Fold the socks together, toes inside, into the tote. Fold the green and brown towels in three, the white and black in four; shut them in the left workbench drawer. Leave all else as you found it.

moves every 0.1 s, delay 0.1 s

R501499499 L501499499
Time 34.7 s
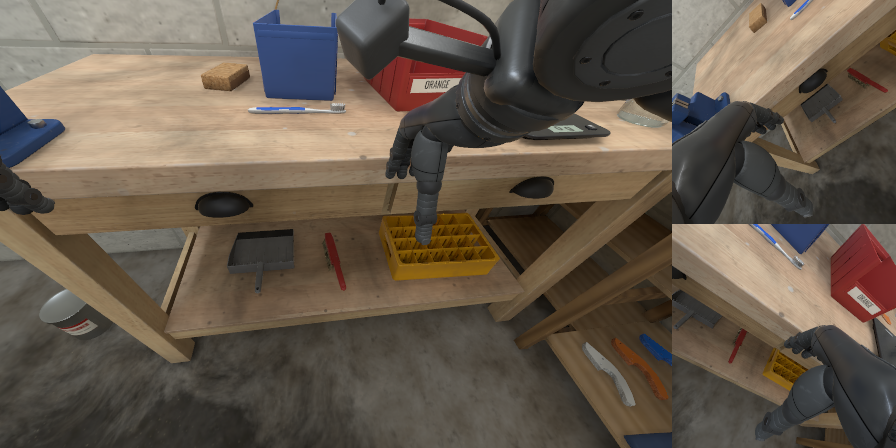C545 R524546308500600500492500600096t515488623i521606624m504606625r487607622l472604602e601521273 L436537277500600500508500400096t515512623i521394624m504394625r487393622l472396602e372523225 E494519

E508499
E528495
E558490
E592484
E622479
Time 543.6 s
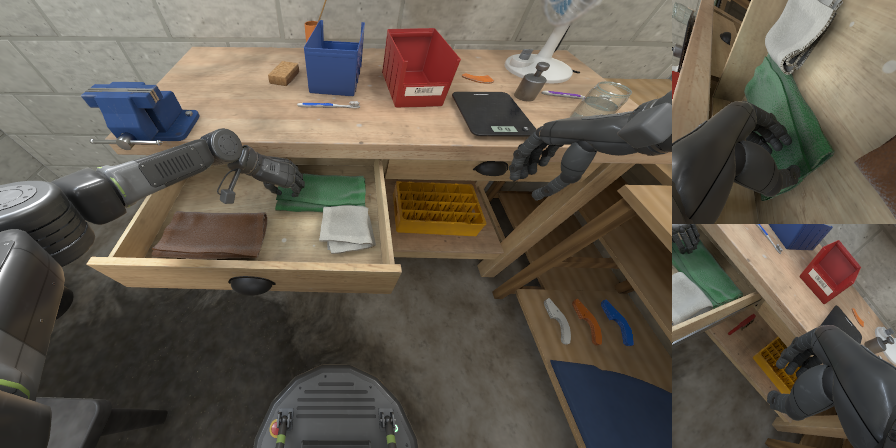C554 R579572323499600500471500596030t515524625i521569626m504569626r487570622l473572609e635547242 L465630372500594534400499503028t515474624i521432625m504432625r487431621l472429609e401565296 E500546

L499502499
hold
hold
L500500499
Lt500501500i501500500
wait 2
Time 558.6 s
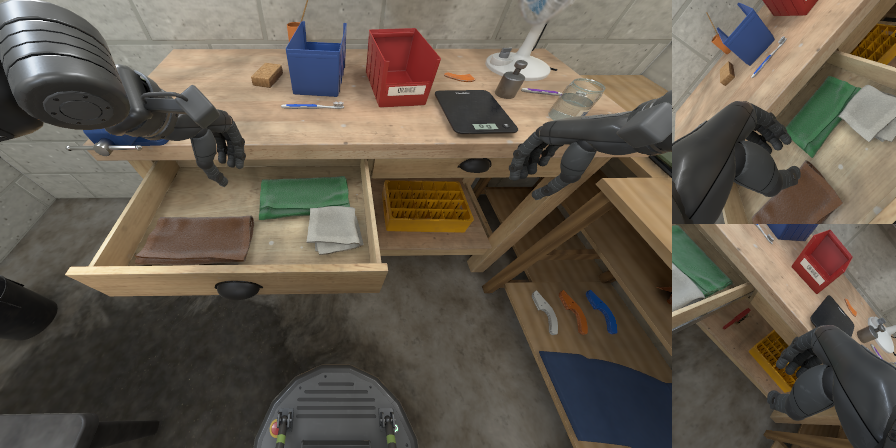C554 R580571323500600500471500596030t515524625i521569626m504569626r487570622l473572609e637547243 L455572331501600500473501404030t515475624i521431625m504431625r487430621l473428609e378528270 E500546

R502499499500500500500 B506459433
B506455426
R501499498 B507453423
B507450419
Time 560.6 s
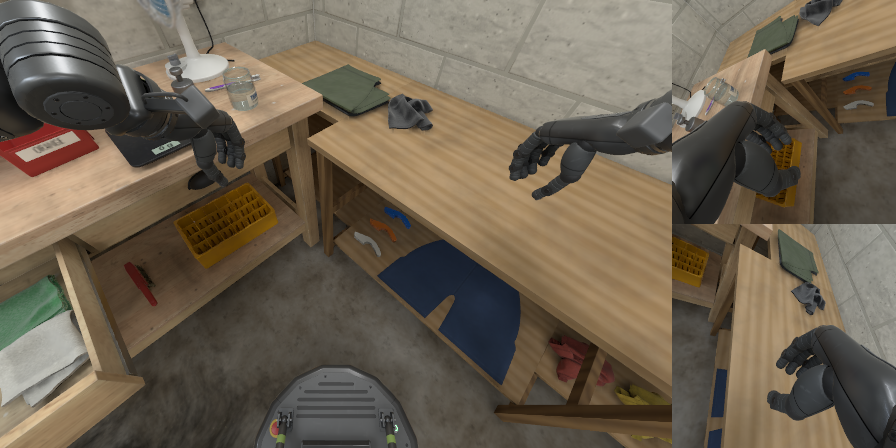C554 R579571323500600500471500596030t515524625i521569626m504569626r487570622l473572609e636547243 L454571331500600501473501404030t515475624i521431625m504431625r487430621l473428609e377528271 E500546

B538501435
B542501427
B545501423
B547501420
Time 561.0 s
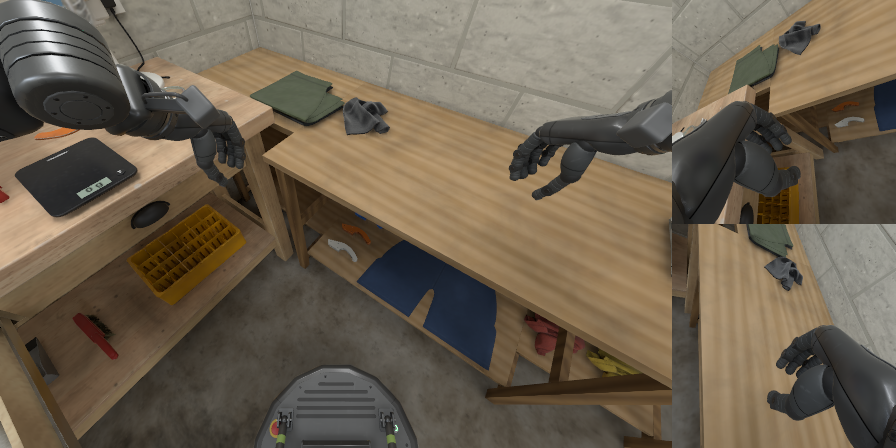C554 R579571323500600500471500596030t515524625i521569626m504569626r487570622l473572609e636547243 L454571331500600500473501404030t515475624i521431625m504431625r487430621l473428609e377528270 E500546

B549500418
B549500416
B548500418
B546500421
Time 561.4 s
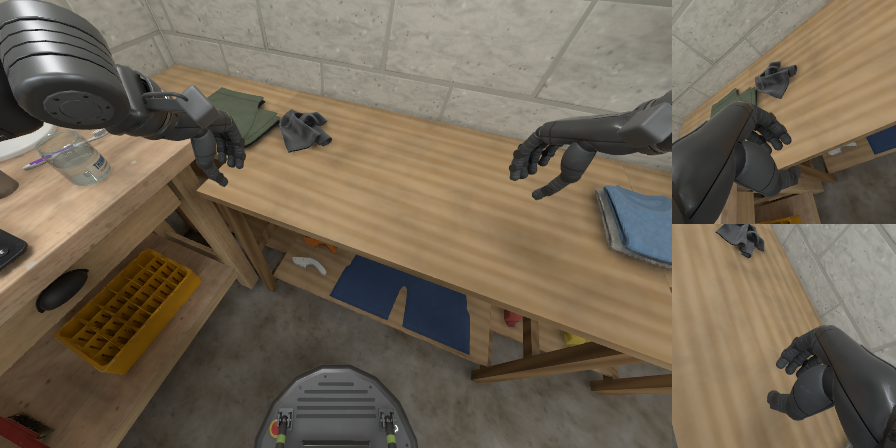C554 R579572323500600500471500596030t515524625i521569626m504569626r487570622l473572609e636547242 L455572331500600500473500404030t515475624i521431625m504431625r487430621l473428609e378528270 E500546

B543500426
B539501433
B534501440
B529501449
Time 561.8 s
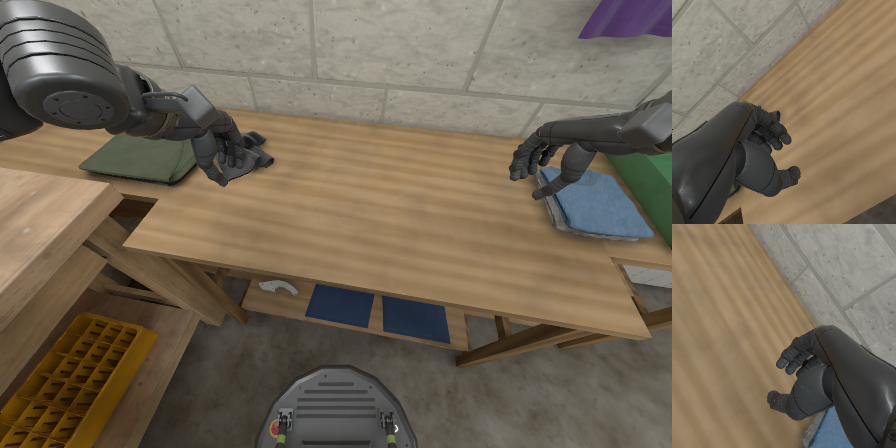C554 R579572322500600500471500596030t515524625i521569626m504569626r487570622l473572609e636547242 L454572330500600500473500404030t515475624i521431625m504431625r487430621l473428609e377528269 E500546

B524501459
B518501470
B511501482
B504501493
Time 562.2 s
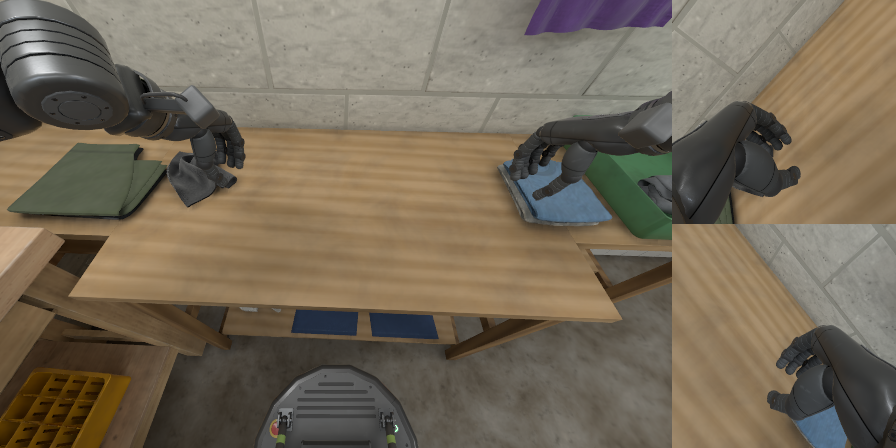C554 R579572322500600500471500596030t515524625i521569626m504569626r487570622l473572609e636547242 L454572330500600500473500404030t515475624i521431625m504431625r487430621l473428609e377528269 E500546

hold
hold
hold
hold
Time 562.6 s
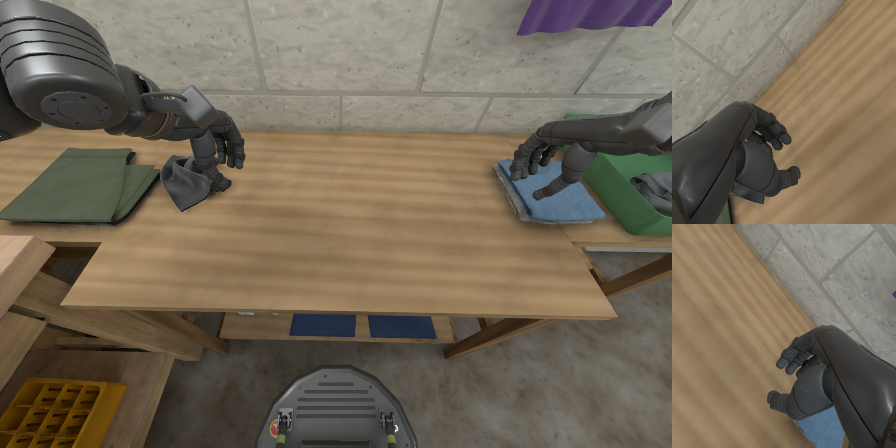C554 R579571322500600500471500596030t515524625i521569626m504569626r487570622l473572609e636547242 L454571330500600500473500404030t515475624i521431625m504431625r487430621l473428609e377528270 E500546

hold
hold
hold
L498499499
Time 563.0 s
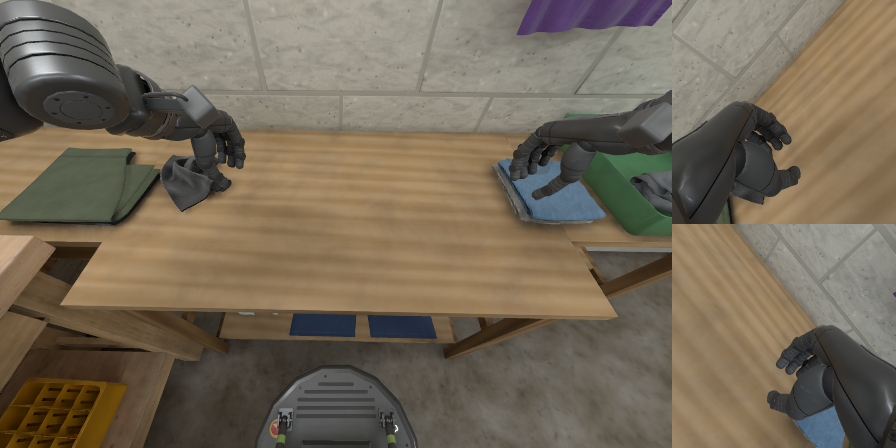C554 R579572323500600500471500596030t515524625i521569626m504569626r487570622l473572609e635547242 L454572331500600500473500404030t515475624i521431625m504431625r487430621l473428609e377528270 E500546

L490500504500497500500
L481501509500494500500
L469504515500490500500
L462507518500488500500
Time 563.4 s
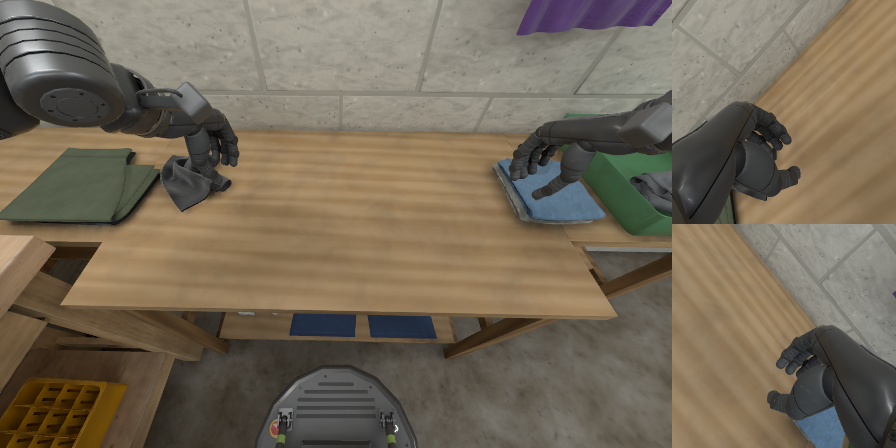C554 R579572323500600500471500596030t515524625i521569626m504569626r487570622l473572609e635547242 L450572333500600500477500403030t515475624i521431625m504431625r487430621l473428609e376529269 E500546

L459511519500487500500
L460513519500486500500
L462514519500486500500e495505493
L464515519500486500500e497504496
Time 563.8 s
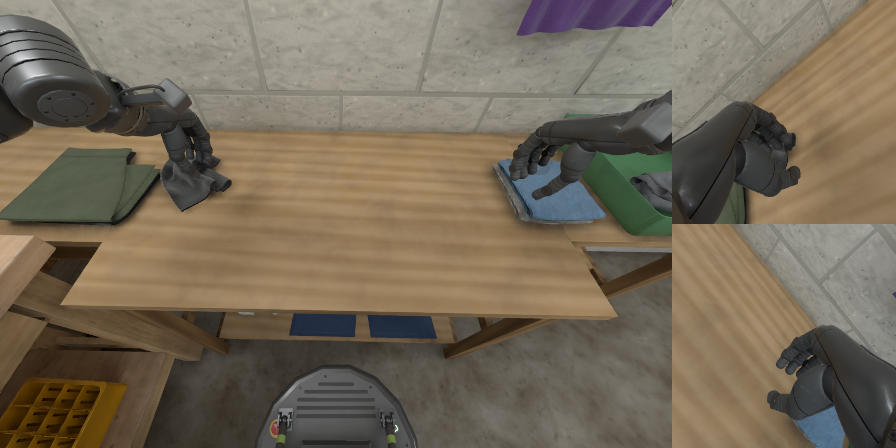C554 R579572323500600500471500596030t515524625i521569626m504569626r487570622l473572609e636547242 L435577341500600500495500400030t515475624i521431625m504431625r487430621l473428609e373533265 E500546

L466516519501487500500
L468519517500487500500
L469520517500487500500
L470522517500486501500
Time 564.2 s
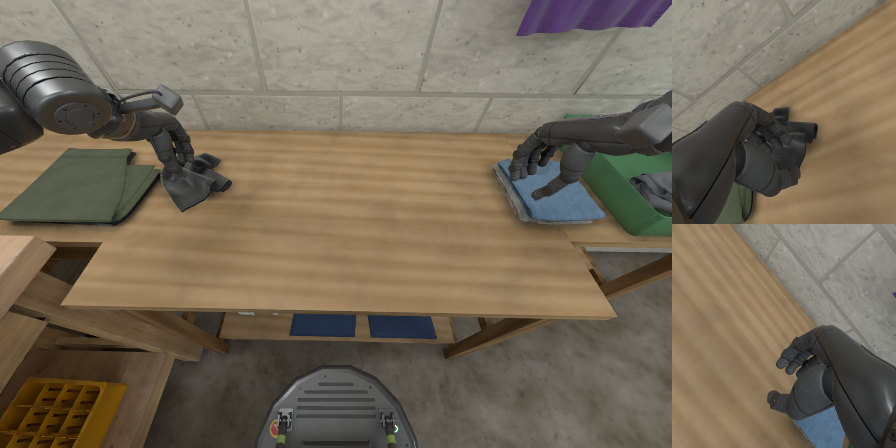C554 R579572323500600500471500596030t515524625i521569626m504569626r487570622l473572609e636547243 L422584348501600500512500401030t515475624i521431625m504431625r487430621l473428609e372535264 E500546

L472525516501487501500
L474529515501487501500
L475533515500487500500
L477534514500487500500e505507511
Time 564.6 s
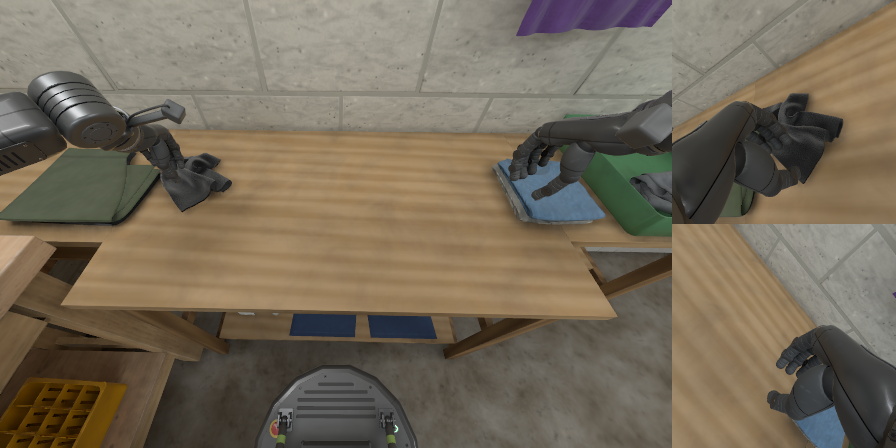C554 R579572323500600500471500596030t515524625i521569626m504569626r487570622l473572609e636547242 L412594355500600500530500404030t515475624i521431625m504431625r487430621l473428609e372539266 E500546

L481530511500489500500
L487522508501492500500
L494510504
L498503501
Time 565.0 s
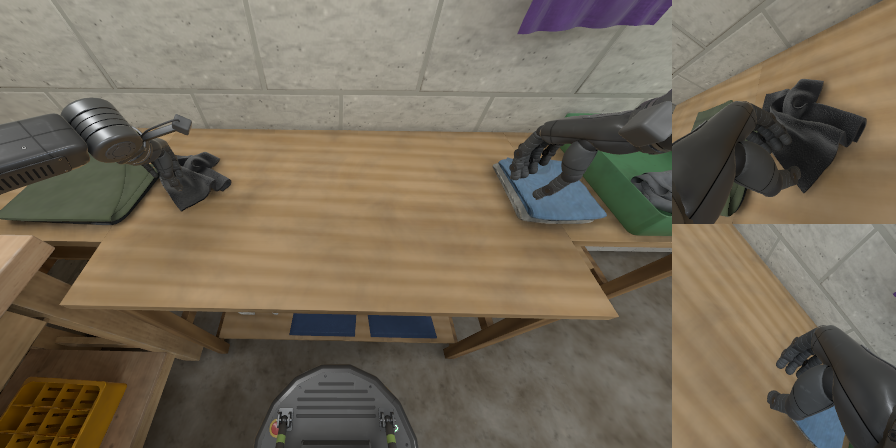C554 R579571322500600500471500596030t515524625i521569626m504569626r487570622l473572609e636546242 L405605359500600500542500409030t515475624i521431625m504431625r487430621l473428609e374541269 E500546

hold
hold
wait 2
L499505499
L498512499
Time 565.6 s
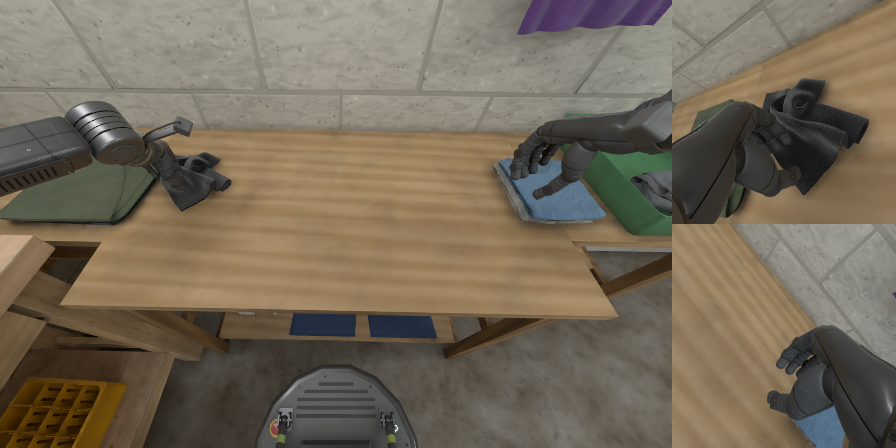C554 R579571323500600500471500596030t515524625i521569626m504569626r487570622l473572609e636546242 L405605359500600500542500409030t515475624i521431625m504431625r487430621l473428609e374542270 E500546

L496521499
L495524499
L496522499500499501500
L497516499
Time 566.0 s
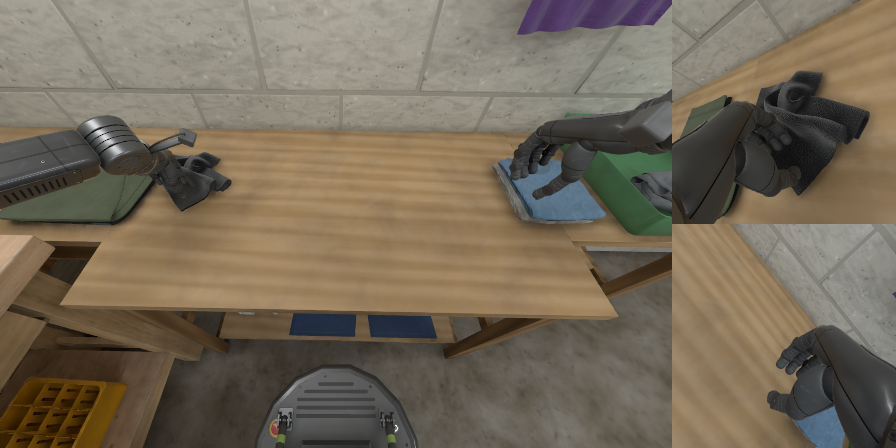C554 R579571323500600500471500596030t515524625i521569626m504569626r487570622l473572609e636546242 L404612359500600500542500409030t515475624i521431625m504431625r487430621l473428609e374544270 E500546

L499508499
hold
hold
hold
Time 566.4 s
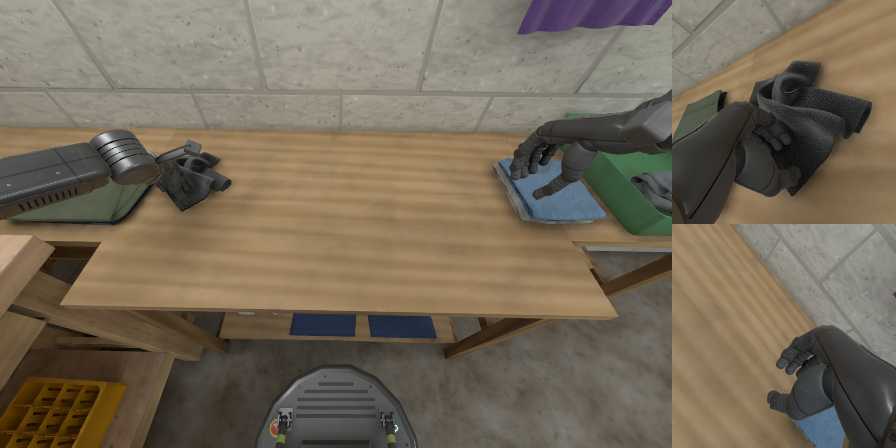C554 R579571322500600500471500596030t515524625i521569626m504569626r487570622l473572609e636546242 L403617359499600500543500410030t515475624i521431625m504431625r487430621l473428609e375546271 E500546

hold
L500501500
L500502499
L500502499
L499502499
hold
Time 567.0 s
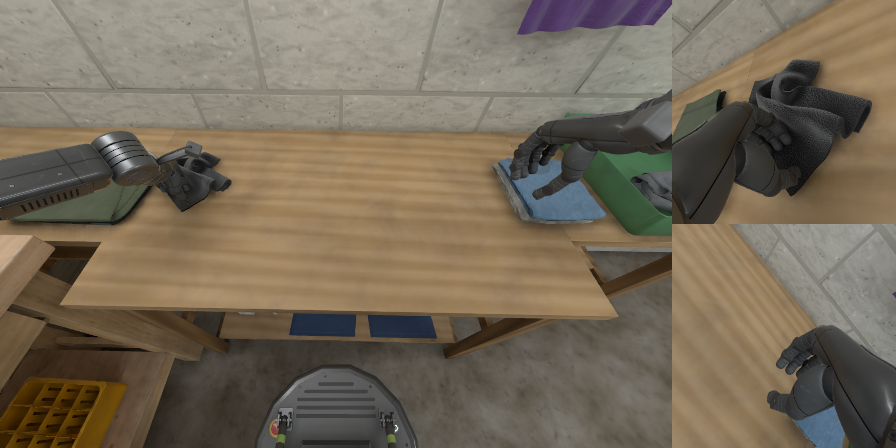C554 R579571323500600500471500596030t515524625i521569626m504569626r487570622l473572609e636547242 L403617359499600500543500410030t515475624i521431625m504431625r487430621l473428609e375546271 E500546

hold
hold
Lt500497500i500502500m500503500r500503500l500503500
Lt500494500i500504500m500505500r500505500l500505500
L499502499
